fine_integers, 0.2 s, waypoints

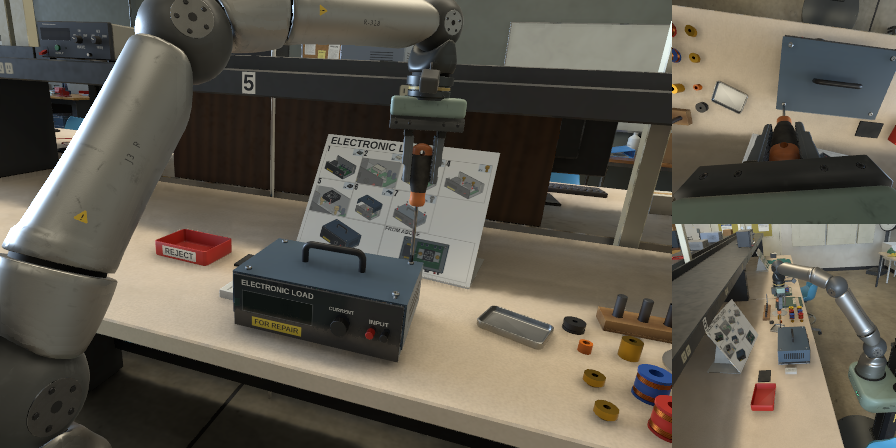R 520 -283 256, 1 -1 -100, -19 98 -1, 32. Base. Camera -194 -362 388, 91 28 -30, 31 -95 6
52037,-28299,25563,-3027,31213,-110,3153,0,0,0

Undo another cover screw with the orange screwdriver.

52060,-28474,25263,-10887,29437,-48,2174,-11,-2,0
